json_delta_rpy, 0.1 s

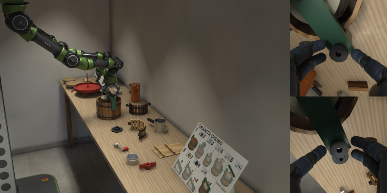R 668 -106 1014, 15 -5 -99, 94 -31 16, 38, tips 0 -28 145, 12 27 147, -12 27 147. L 669 109 1012, 12 -10 -99, -76 63 -15, 38, tips 0 28 145, 12 -27 146, -12 -27 146. Base. Camera 31 -2091 1753, 39 86 -34, 91 -41 2

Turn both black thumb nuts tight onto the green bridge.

{"right": {"position": {"x": 0.5, "y": -0.4, "z": 0.1}, "rotation": {"roll": 0.1, "pitch": -0.5, "yaw": 12.9}}, "left": {"position": {"x": 0.1, "y": -0.4, "z": -0.2}, "rotation": {"roll": 0.1, "pitch": -0.1, "yaw": 12.8}}}
